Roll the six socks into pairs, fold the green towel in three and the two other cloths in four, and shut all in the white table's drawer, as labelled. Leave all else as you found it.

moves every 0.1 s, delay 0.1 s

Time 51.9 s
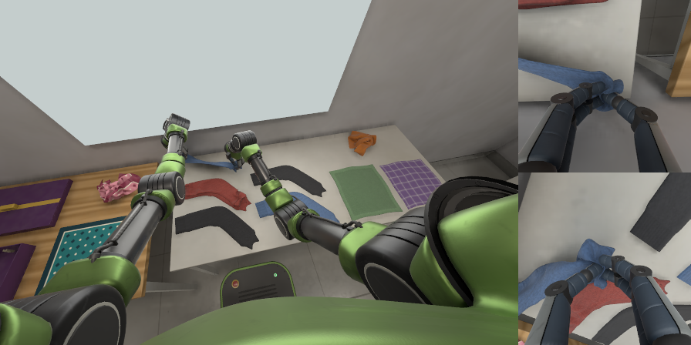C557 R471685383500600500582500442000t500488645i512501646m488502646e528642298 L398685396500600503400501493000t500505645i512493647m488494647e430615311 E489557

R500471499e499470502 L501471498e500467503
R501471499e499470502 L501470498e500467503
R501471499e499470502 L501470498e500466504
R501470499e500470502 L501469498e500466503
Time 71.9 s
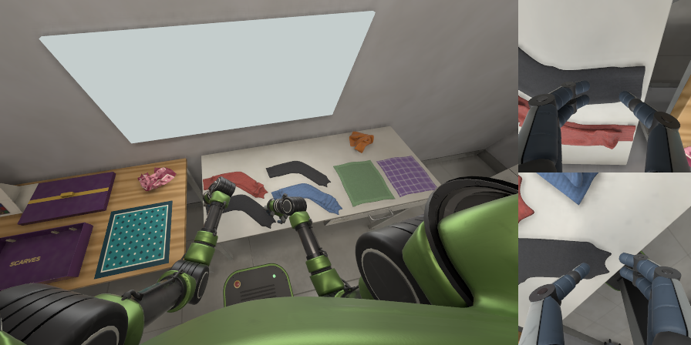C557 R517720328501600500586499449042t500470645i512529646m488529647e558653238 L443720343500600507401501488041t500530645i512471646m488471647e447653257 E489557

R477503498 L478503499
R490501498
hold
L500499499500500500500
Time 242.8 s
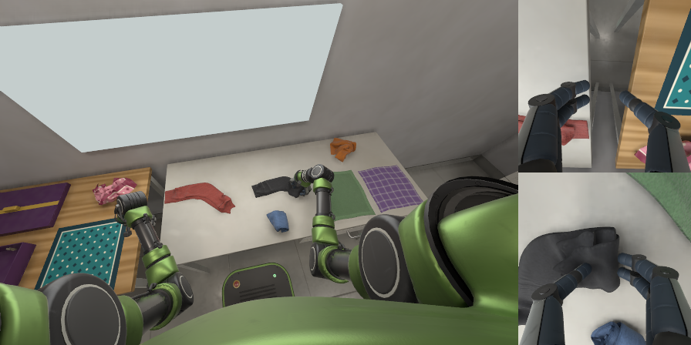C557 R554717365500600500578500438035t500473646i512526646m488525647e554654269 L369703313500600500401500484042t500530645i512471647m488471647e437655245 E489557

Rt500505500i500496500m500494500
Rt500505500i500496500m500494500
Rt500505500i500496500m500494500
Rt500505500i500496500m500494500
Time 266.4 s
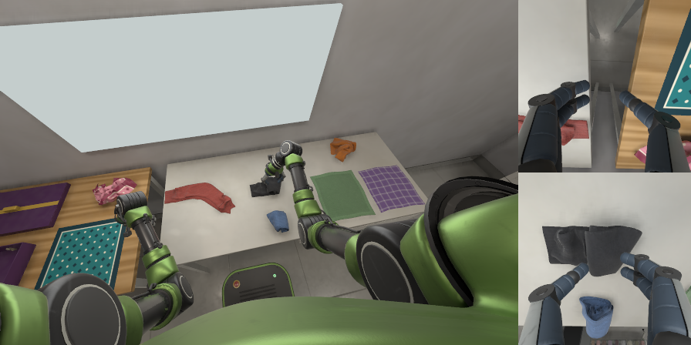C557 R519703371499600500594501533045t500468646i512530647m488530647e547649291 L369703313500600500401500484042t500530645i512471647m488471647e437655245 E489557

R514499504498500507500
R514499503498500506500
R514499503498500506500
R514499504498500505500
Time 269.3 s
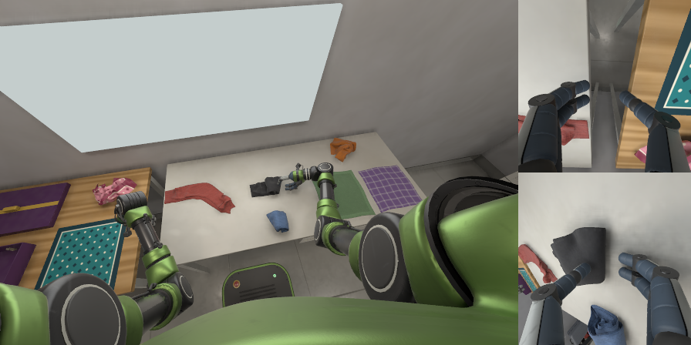C557 R533716371444583504583556494040t500471646i512528647m488528647e560649289 L369703313500600500401500484042t500530645i512471647m488471647e436655245 E489557

R484500500
R484500500
R484499500
R484500500
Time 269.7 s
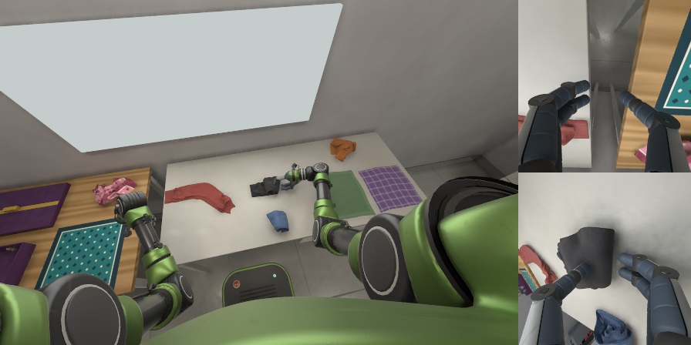C557 R528716372444583504583556494040t500471646i512528647m488528647e558649289 L369703313500600500401500484042t500530645i512471647m488471647e437655245 E489557

R487499500
R491499500
R495499499
hold
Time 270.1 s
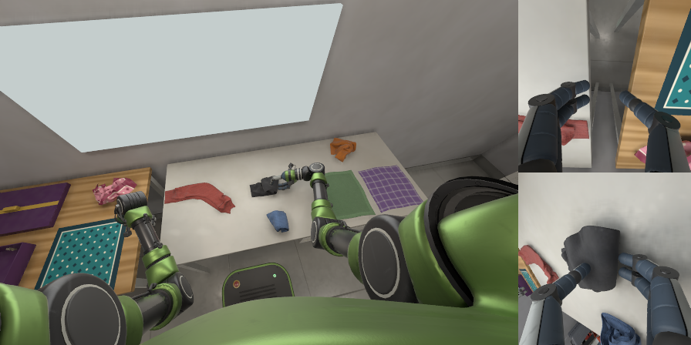C557 R524716372444583504583556494040t500471646i512528647m488528647e557649289 L369703313500600500401500484042t500530645i512471647m488471647e437655245 E489557

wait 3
R498499499t500505500i500495500m500496500
R497500499i500494500m500495500
Rt500505500m500495500
R499501500t500505500i500494500m500495500
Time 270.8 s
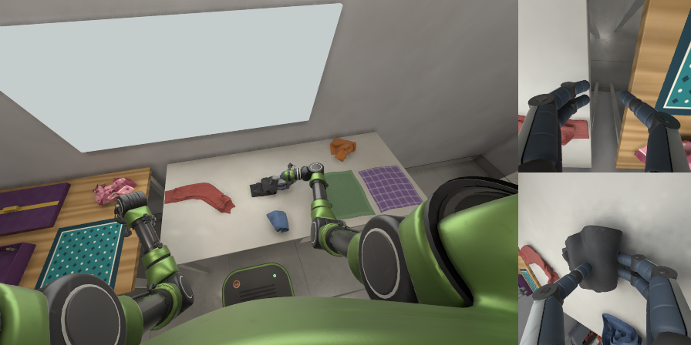C557 R523716372444583504582556494032t500475646i512524647m488524647e557649288 L369703313500600500401500484042t500530645i512471647m488471647e437655245 E489557

R500502500t500505500i500494500m500495500
R500504500t500505500i500494500m500495500
R500505499t500505500i500494500m500495500
R500505499t500506500i500494500m500495500
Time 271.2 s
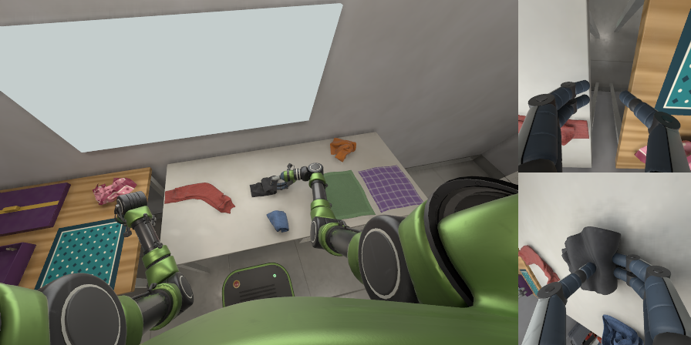C557 R522717372444583504582556494022t500480646i512519647m488520647e557649289 L369703313500600500401500484042t500530645i512471647m488471647e437655245 E489557

Rt500506500i500494500m500495500
Rt500506500i500494500m500495500
Rt500507499i500494499m500495500
Rt500507499i500493499m500495500
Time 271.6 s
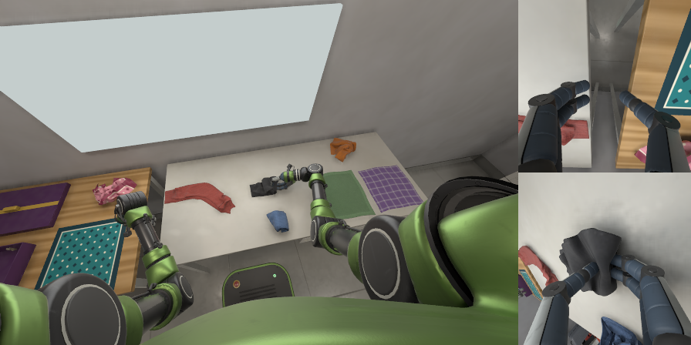C557 R522718372444583504582556494013t500484646i512513647m488514647e557649290 L369703313500600500401500484042t500530645i512471647m488471647e437655245 E489557

Rt500502499i500493499m500494500
Ri500493499m500494499
Ri500493499m500493499
Ri500493499m500493499
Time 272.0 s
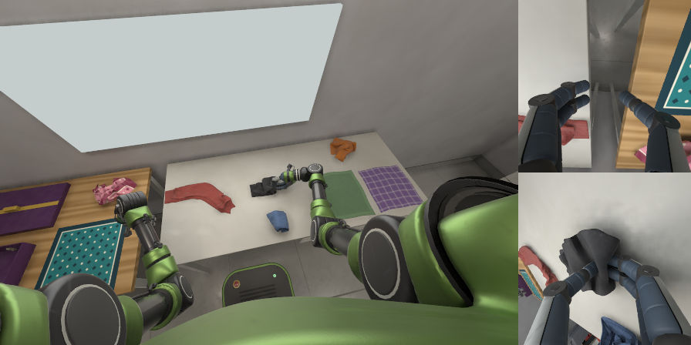C557 R522718372444583504582556494009t500483647i512509648m488510647e557649290 L369703313500600500401500484042t500530645i512471647m488471647e437655245 E489557

Ri500492499m500493499
Rm500493499
Rm500493499
Rt500513495i500490495m500491496
Rt500523490i500483491m500485492
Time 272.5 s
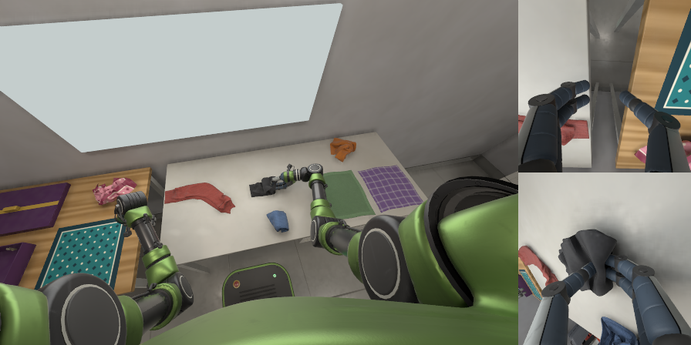C557 R522718372444583504582556494007t500481647i512505648m488505648e557649290 L369703313500600500401500484042t500530645i512471647m488471647e436655245 E489557

Rt500531484i500477487m500479488
R500499499
R500497497500499498500t500528485i500479488
R500493495499498497500
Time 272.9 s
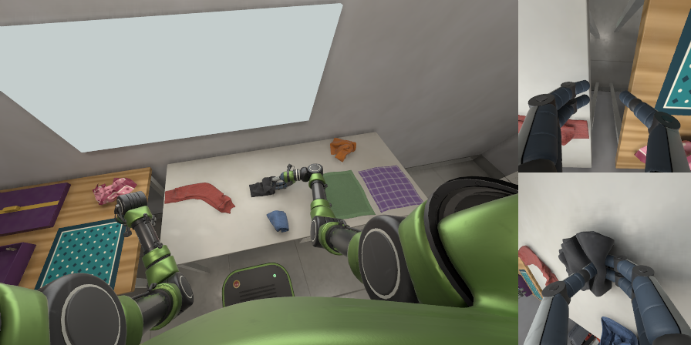C557 R522718372444583504583556494003t500484646i512504647m488504647e557649289 L369703313500600500401500484042t500530645i512471647m488471647e437655245 E489557

R499489494499496494500t500528486
R499486492500495492500
R498483492500495489500
R496483492500494487500
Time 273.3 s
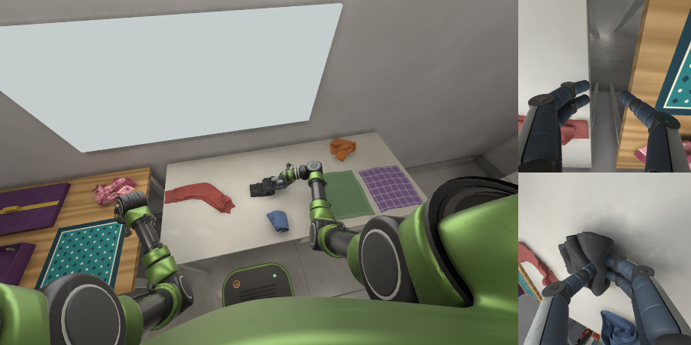C557 R522715370450586501586550498003t500484646i512504647m488504647e556650287 L369703313500600500401500484042t500530645i512471647m488471647e437655245 E489557

R494483494500494485500
R492484495500493483500
R489486498501494481500
R486487499501494479500
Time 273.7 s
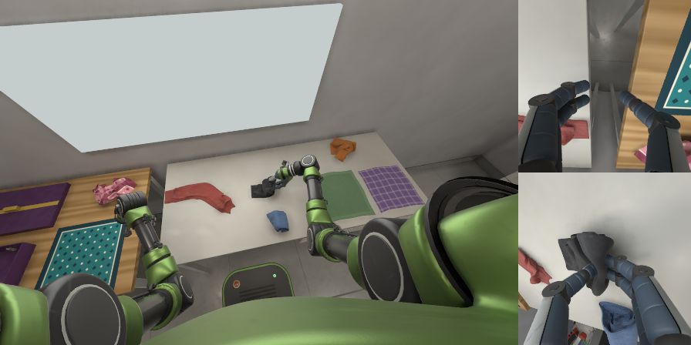C557 R521710368466594498594534504003t500484646i512504647m488504647e553651284 L369703313500600500401500484042t500530645i512471647m488471647e437655245 E489557

R484489501502495479500
R483490501502495479500
R482493501502495479500
R481495500502495479500
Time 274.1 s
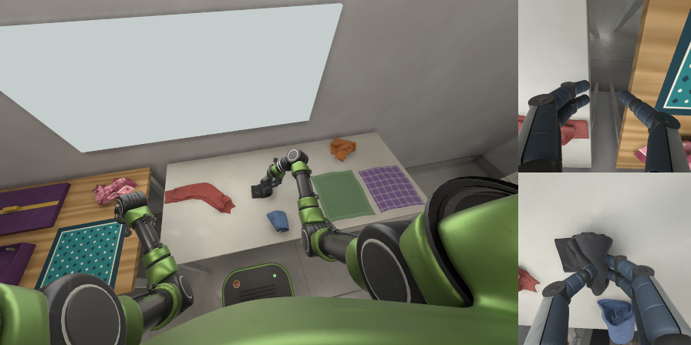C557 R516707369489599499599511510002t500485645i512504647m488505647e549651285 L369703313500600500401500484042t500530645i512471647m488471647e437655245 E489557

R481497498503495479500
R481498497504495479500
R482501495504495479500
R482503495504495479500
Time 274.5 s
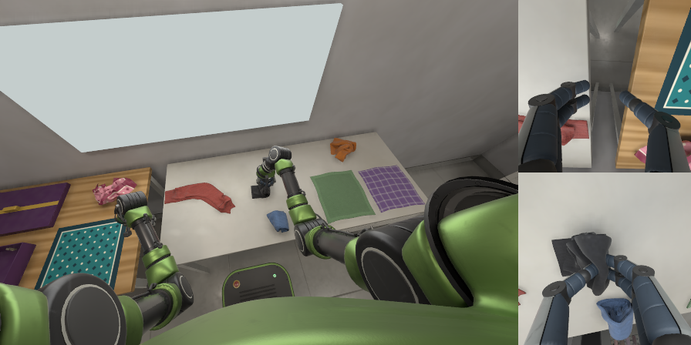C557 R510706368514599502598486516002t500485645i512504647m488505647e544650287 L369703313500600500401500484042t500530645i512471647m488471647e437655245 E489557

R483505494504495479500
R483506494505494480500
R483507493505494481500
R484508494504495483500
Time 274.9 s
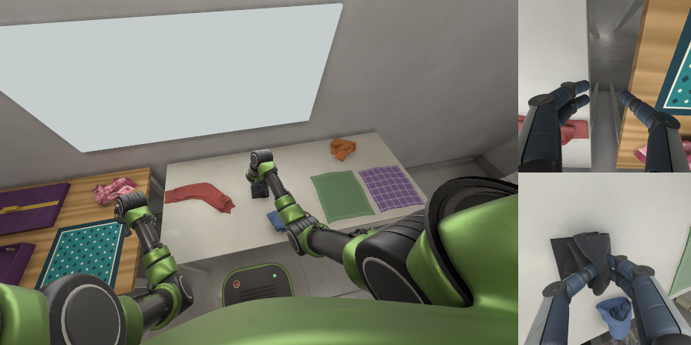C557 R505708367537593508590462520002t500486645i512505647m488505647e538649288 L369703313500600500401500484042t500530645i512471647m488471647e437655245 E489557

R485510494504495485500
R487510495504496486500
R490509495503496490500
R493507496502497493500
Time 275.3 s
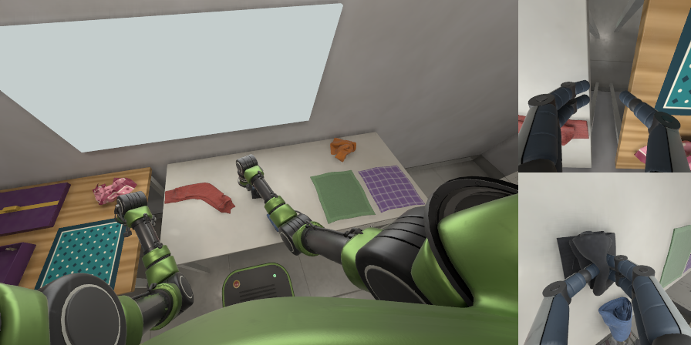C557 R500711366553583515580444523002t500486645i512505648m488505648e531647289 L369703313500600500401500484042t500530645i512471647m488471647e437655245 E489557

L501499499
hold
hold
hold
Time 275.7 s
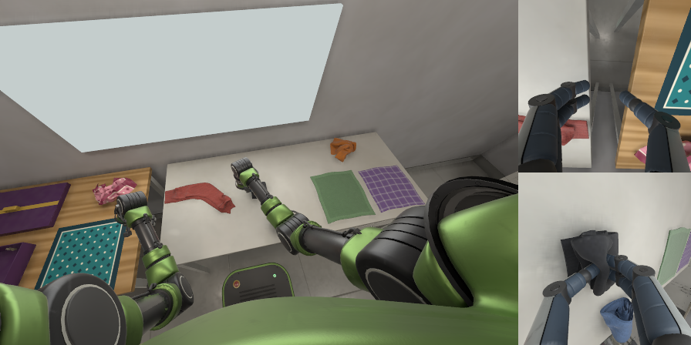C557 R499712365556581517578442524002t500486645i512505648m488505648e530647289 L369703313500600500401500484042t500530645i512471647m488471647e437655245 E489557

hold
Rt500522489i500482490m500483490
Rt500510495i500495495m500496495
Rt500498500i500509499m500509499
Rt500493501i500513499m500512499
Rt500492502i500512500m500512500
Rt500492502i500510500m500509500
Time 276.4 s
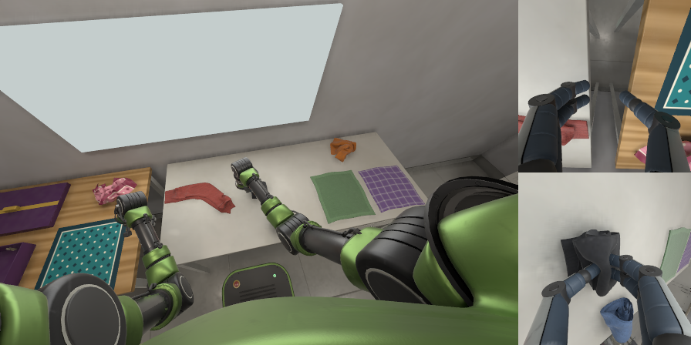C557 R499712365556581517578442524010t500485644i512513647m488513646e530647289 L369703313500600500401500484042t500530645i512471647m488471647e437655245 E489557

Ri500503500m500503500
Rt500496500
Ri500498500
Rt500499500m500499500
Rt500501500
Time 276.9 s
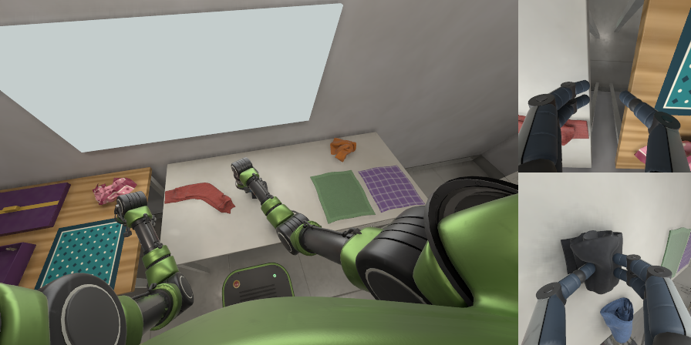C557 R499712365556582517578442524024t500478646i512519647m488520646e530647289 L369703313500600500401500484042t500530645i512471647m488471647e437655245 E489557

Rt500507498i500496499m500496499
Rt500511497i500493498m500493498
Rt500511497i500493498m500493498
Rt500505499i500496499m500496499
Rt500501500m500499500
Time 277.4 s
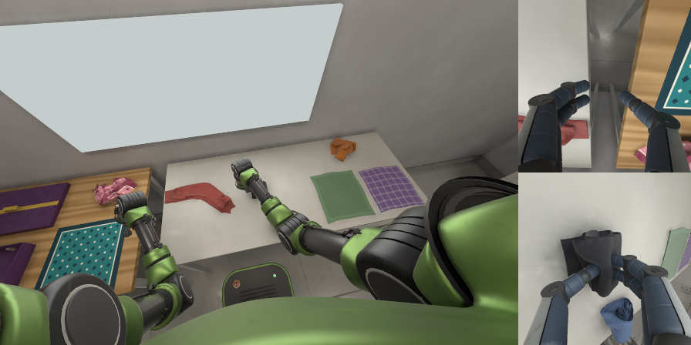C557 R499712365556582517578442524010t500487643i512514645m488514645e530647289 L369703313500600500401500484042t500530645i512471647m488471647e437655245 E489557

R500500499500500501500t500498501i500501501m500501501
R498500499499500504500t500492501i500507501m500507501
R497500498498500509500t500485502i500514501m500513501
R495500498496500513500t500484502i500515501m500515501
R495500497496500515500
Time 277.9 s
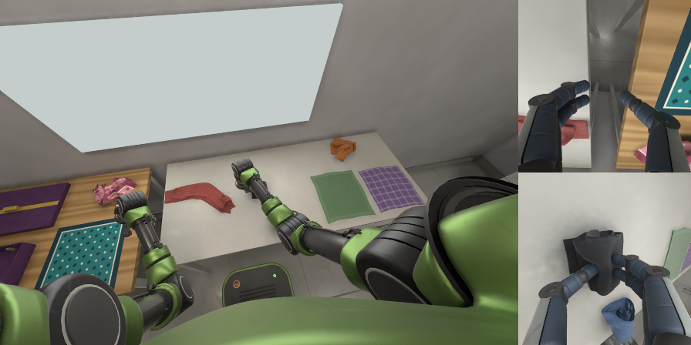C557 R498712365552584516580445524023t500480645i512520646m488520646e531647288 L369703313500600500401500484042t500530645i512471647m488471647e437655245 E489557

R495500498495500516500t500494500
R496499497495500515500i500502500m500502500
R497495499496500514500
R498492498496500512500
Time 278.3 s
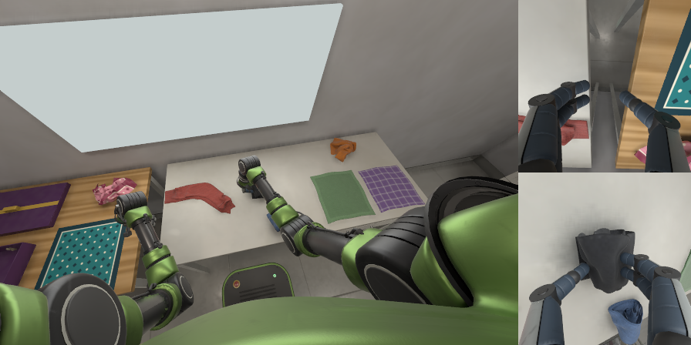C557 R496713364537592511588461527044t500469646i512530647m488530647e534648288 L369703313500600500401500484042t500530645i512471647m488471647e437655245 E489557

R499488499497500510500
R501487499497500509500
R503486500498500508500
R504486500498500509500
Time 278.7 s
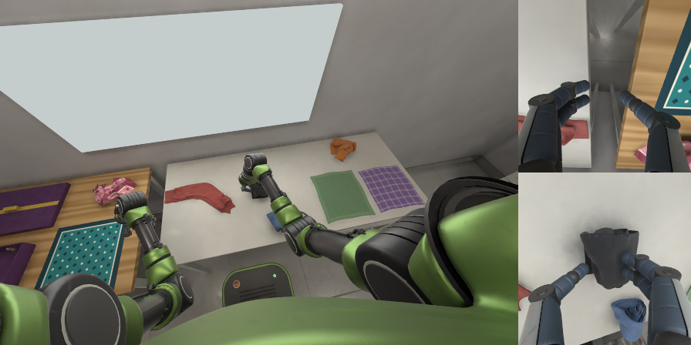C557 R495710364525596507592474528045t500468646i512531647m488530647e536649287 L369703313500600500401500484042t500530645i512471647m488471647e437655245 E489557

R505486500497500509500
R506487501497500509500
R507488502497500509500
R509490502497500510500
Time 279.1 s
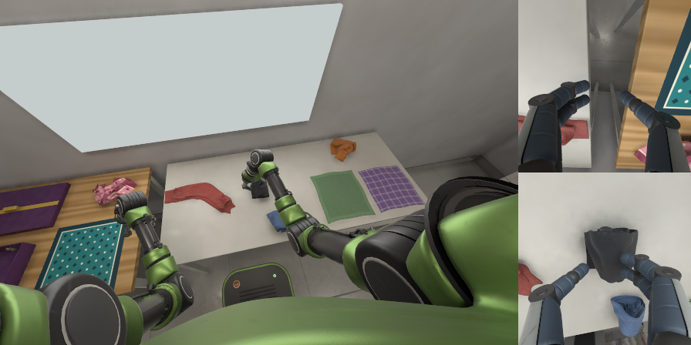C557 R496705364515599505594484529045t500468646i512530647m488530647e539649287 L369703313500600500401500484042t500530645i512471647m488471647e437655245 E489557

R511492503497500512500
R514494503496501512500
R515496503496500511500
R515498503497500510500
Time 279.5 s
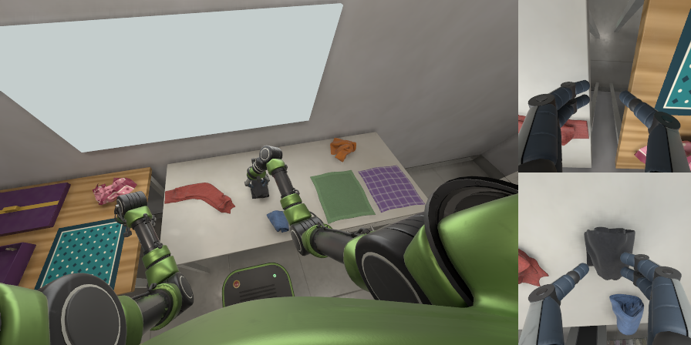C557 R499702365503600501596497529045t500468646i512530647m488530647e542649287 L369703313500600500401500484042t500530645i512471647m488471647e437655245 E489557

R514499503498500509500
R514499503498500508500
R514499503498500507500
R512499503498500506500
